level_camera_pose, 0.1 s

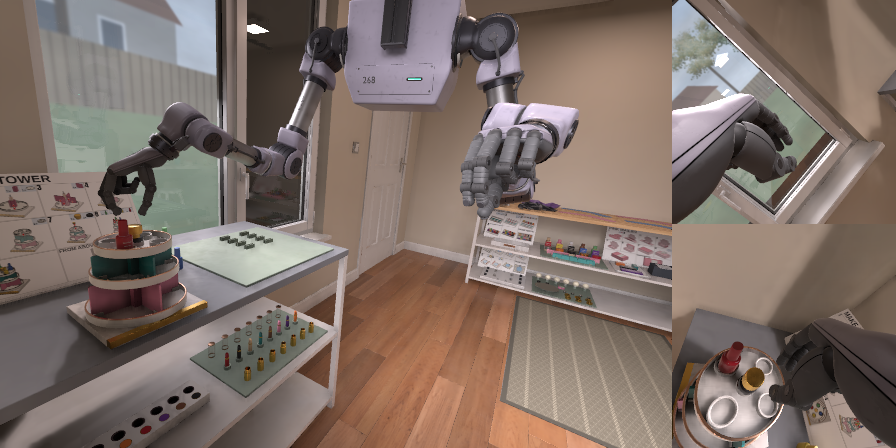R -429 162 652, -4 100 -7, -89 -7 -46, 29, tips 15 25 124, 22 69 125, 5 69 125, -11 40 66, -27 38 59. L 187 55 388, -33 82 -46, 69 54 48, 15, tips 15 -32 124, 22 -62 125, 5 -62 125, -11 -40 66, -27 -38 60. Base. Camera 390, 2 24 97, 100 -8 0
R393541413496600493411493454029t500500500i500500500m500500500r500500500l500500500 L547514347467582454569554548015t500500500i500500500m500500500r500500500l500500500 B500500500

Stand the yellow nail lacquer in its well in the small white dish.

R388547425495600494411493454029t500500501m500500501 L547514347467582453569554548015t500500499
